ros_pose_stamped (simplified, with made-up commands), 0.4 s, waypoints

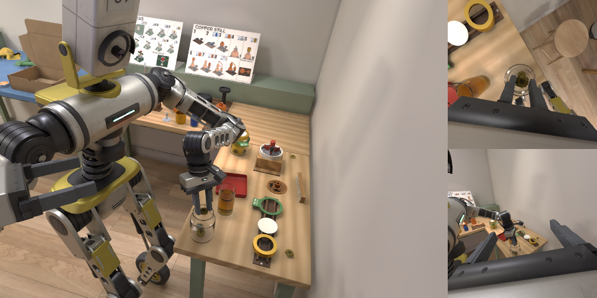R 258 -247 415, 44 89 -7, 88 -42 23, 110. L 345 41 122, 23 -15 -96, -52 -85 0, 27. Base. Camera 616 -462 735, -34 75 -57, 88 46 9
right_pose: {position: {x: 0.2580, y: -0.2470, z: 0.4150}, orientation: {x: -0.573, y: -0.455, z: -0.618, w: 0.289}}
right_gripper: {position: 0.1100}
left_pose: {position: {x: 0.3447, y: 0.0414, z: 0.1221}, orientation: {x: 0.953, y: -0.268, z: 0.132, w: 0.040}}
left_gripper: {position: 0.0272}
base: {forward: 0.0000, left: 0.0000, turn_left: 0.000}

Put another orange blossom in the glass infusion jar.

left_pose: {position: {x: 0.3447, y: 0.0403, z: 0.1207}, orientation: {x: 0.953, y: -0.268, z: 0.134, w: 0.038}}
left_gripper: {position: 0.0442}
base: {forward: -0.0002, left: -0.0001, turn_left: 0.000}
